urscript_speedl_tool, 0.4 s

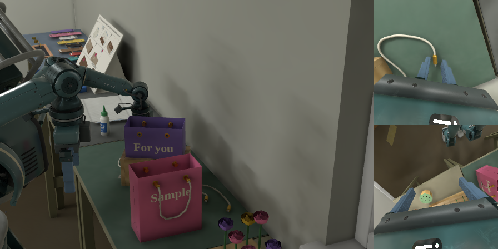R -246 625 1162, 0 100 0, -9 0 100, 110. L -171 993 2067, 0 100 1, 45 -1 90, 27. Base. Camera 1884, 0 40 91, 100 0 0

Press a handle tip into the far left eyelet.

speedl(in_tool([0.000, 0.000, 0.000, 0.00, 0.00, 0.00]), a=5) # right
rq_move(0) # right
speedl(in_tool([0.002, -0.004, 0.043, 0.00, 0.00, 0.00]), a=5) # left
rq_move(192) # left
set_base([0.000, 0.000, 0.000])
